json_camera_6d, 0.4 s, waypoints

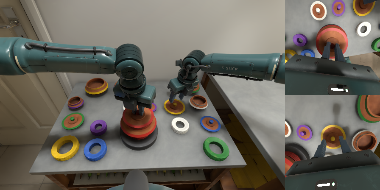R 152 14 628, -9 60 79, 91 -28 31, 42. L -15 52 473, 7 60 80, 94 24 -26, 15. Base. Camera 492, 0 -74 -67
{"right": {"position": [0.152, 0.014, 0.628], "rotation": [-0.408, -0.751, 0.520, 0.908, -0.276, 0.314], "gripper": 0.042}, "left": {"position": [-0.015, 0.052, 0.473], "rotation": [0.344, -0.765, 0.544, 0.937, 0.236, -0.259], "gripper": 0.015}, "base": [0.000, 0.000, 0.000]}

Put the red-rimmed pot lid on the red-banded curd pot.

{"right": {"position": [0.152, 0.014, 0.628], "rotation": [-0.408, -0.751, 0.520, 0.908, -0.276, 0.314], "gripper": 0.042}, "left": {"position": [-0.015, 0.058, 0.478], "rotation": [0.343, -0.766, 0.543, 0.937, 0.236, -0.259], "gripper": 0.032}, "base": [0.000, 0.000, 0.000]}
